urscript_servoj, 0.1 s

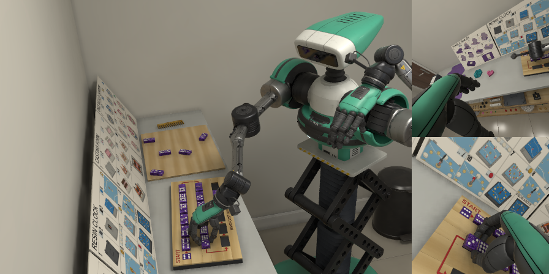R joints 84 -9 -92 43 44 -79 89, 635 56 38, 3 -1 -100, 87 -50 3, 21, tips 14 30 124, 24 65 125, 6 66 125, -10 43 56, -22 42 51. L joints 115 83 -54 119 97 -107 37, 340 333 419, 3 -1 -100, -100 -1 -3, 96, tips 15 12 123, 21 -106 124, 4 -106 125, -13 -107 122, -28 -104 102. Torso joints 289. Base. Camera 1195 1042 992, -46 -76 -46, -84 54 -7
servoj([1.4659, -0.1624, -1.5990, 0.7477, 0.7616, -1.3815, 1.5608]) # right
rq_move(200) # right
set_thumb([0.014, 0.030, 0.124]) # right
set_index([0.024, 0.065, 0.125]) # right
set_middle([0.006, 0.066, 0.125]) # right
set_ring([-0.010, 0.043, 0.056]) # right
set_little([-0.022, 0.042, 0.051]) # right
servoj([2.0069, 1.4570, -0.9390, 2.0830, 1.6953, -1.8625, 0.6438]) # left
rq_move(0) # left
set_thumb([0.015, 0.012, 0.123]) # left
set_index([0.021, -0.106, 0.124]) # left
set_middle([0.004, -0.106, 0.125]) # left
set_ring([-0.013, -0.107, 0.122]) # left
set_little([-0.028, -0.104, 0.102]) # left
set_torso([0.289])
set_base([0.000, 0.000, 0.0000])

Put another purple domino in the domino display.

servoj([1.4656, -0.1629, -1.6003, 0.7479, 0.7595, -1.3806, 1.5635]) # right
rq_move(241) # right
set_thumb([0.016, 0.044, 0.119]) # right
set_index([0.023, 0.058, 0.123]) # right
set_middle([0.006, 0.059, 0.123]) # right
set_ring([-0.011, 0.044, 0.055]) # right
set_little([-0.021, 0.041, 0.051]) # right
servoj([2.0065, 1.4583, -0.9390, 2.0825, 1.6957, -1.8618, 0.6427]) # left
set_base([0.000, 0.000, -0.0001])
